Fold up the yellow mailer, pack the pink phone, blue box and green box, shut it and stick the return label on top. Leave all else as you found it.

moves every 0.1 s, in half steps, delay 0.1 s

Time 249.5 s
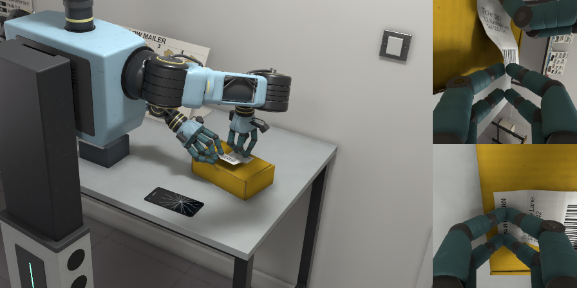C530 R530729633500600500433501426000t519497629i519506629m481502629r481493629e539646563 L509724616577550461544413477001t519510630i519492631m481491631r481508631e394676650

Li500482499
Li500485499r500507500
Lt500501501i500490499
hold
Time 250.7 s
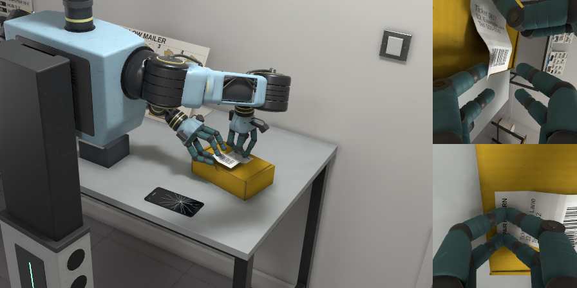C530 R530729634500600500433501426000t519497629i519506629m481502629r481493629e539646563 L509722616578550461544413477028t519521631i519476631m481479631r481521631e394675650

L477496510i500504500
L466498514i500504499
L457498518i500505499
L450498521i500505498
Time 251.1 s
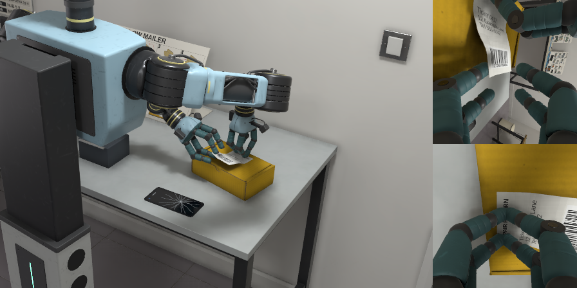C530 R530729633500600500433500426000t519497629i519506629m481502629r481493629e539646563 L507722618578550461544413477028t519521631i519476632m481479631r481521631e390675652

L455498517i500506498
R502512496 Li500506497
hold
Rm500464467 L491500500
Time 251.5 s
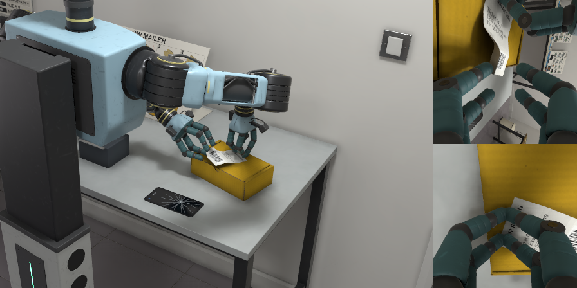C530 R529729633500600500433500425000t519497629i519506630m481502629r481493629e539646563 L501722621578550461544413477025t519521631i519479632m481479631r481521631e385674653

Rm500463467 Li500503498
hold
Li500501499
hold
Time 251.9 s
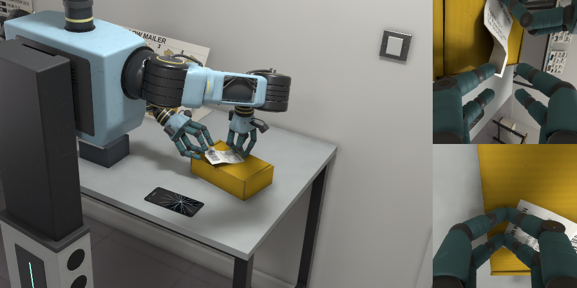C530 R529729633500600500433500425000t519497629i519506630m481502629r481493629e539646563 L500722621578550461544413477022t519521631i519482630m481479631r481521631e384674653

Li500499500
hold
Li500499500
hold
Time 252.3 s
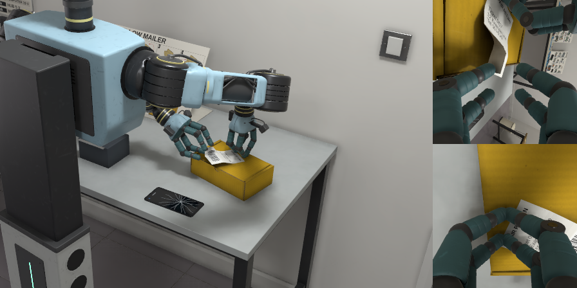C530 R529729633500600500433500425000t519497629i519506630m481502629r481493629e539646563 L500722621578550461544413477023t519521631i519481630m481479631r481521631e384674653

Li500499501
Li500498501
hold
hold
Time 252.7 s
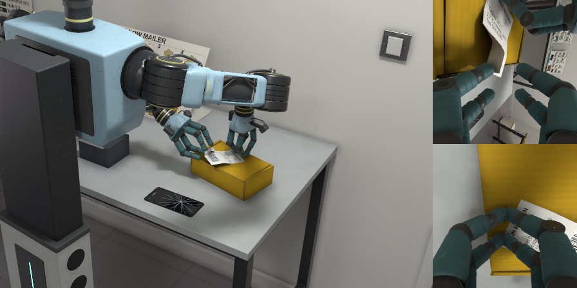C530 R529729633500600500433500425000t519497629i519506630m481502629r481493629e539646563 L500722621578550461544413477025t519521631i519479631m481479631r481521631e384674653

hold
hold
hold
L503502499t500494500i500504500m500505500r500494500
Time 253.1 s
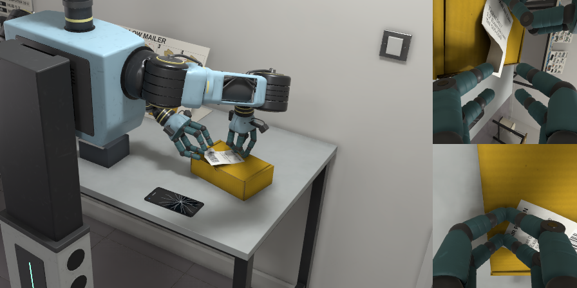C530 R529729633500600500433500425000t519497629i519506630m481502629r481493629e539646563 L500722621578550461544413477025t519521631i519479631m481479631r481521631e384674653

L504504500
L504506500t500494500i500505500m500505500
L504506500t500494500i500499500m500505500r500494500
L502506501t500494500i500498500m500505500r500494500
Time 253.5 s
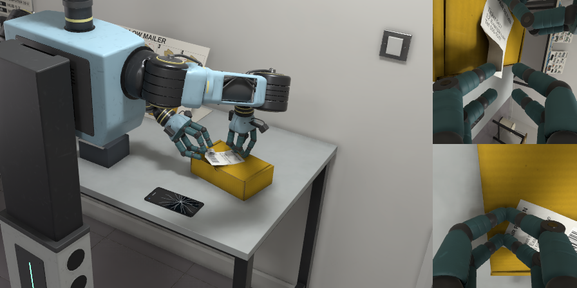C530 R529729633500600500433500425000t519497629i519506630m481502629r481493629e539646563 L500722621577550461544413477015t519515631i519483631m481484631r481516631e385674653

L500508500t500494500i500498500m500505500r500494500
L497508501t500494500m500505500r500494500
Lt500494500m500505500r500494500
Lm500505500r500494500
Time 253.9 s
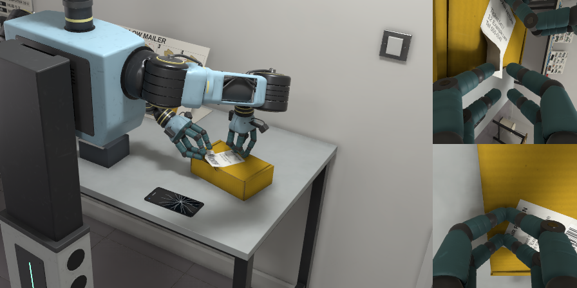C530 R529729633500600500433500425000t519497629i519506630m481502629r481493629e539646563 L500723622578550461544413477010t519507632i519481631m481489631r481509631e385675652

L500502500m500505500
Lt500498499i500502500m500502499r500498499
Lt500495497i500507498m500506497r500493496
Lt500495497i500508497m500508496r500492495
